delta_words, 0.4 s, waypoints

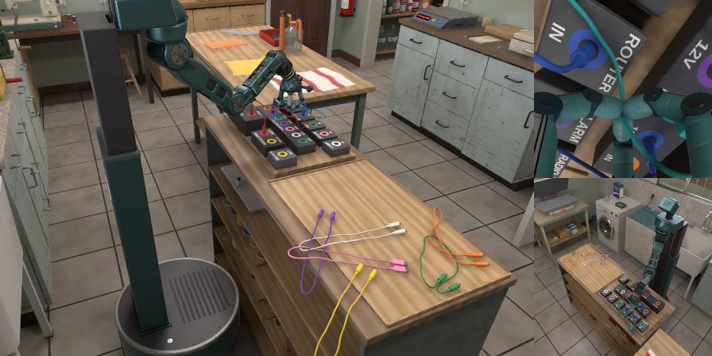R 106 763 1703, 0 100 0, -91 0 -41, 0, tips 0 -9 138, 8 5 138, -5 3 137. Base. Camera 1717, 1 54 84, 100 -1 0

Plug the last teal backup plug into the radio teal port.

R right 3 up 54 away 3 tipaway 0t500506495i489494492m508496494 B500500500
